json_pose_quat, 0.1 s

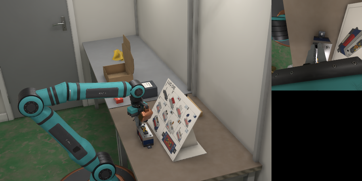R 288 82 74, 0 0 -100, 81 58 0, 8. Base. Camera 360 -1512 1108, -4 89 -46, 100 1 -6
{"arm": {"position": [0.288, 0.082, 0.074], "rotation": [0.002, 0.457, 0.889, 0.001], "gripper": 0.008}, "base": [0.000, 0.000, 0.000]}

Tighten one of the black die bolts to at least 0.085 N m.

{"arm": {"position": [0.288, 0.082, 0.075], "rotation": [0.002, 0.659, 0.752, 0.000], "gripper": 0.000}}
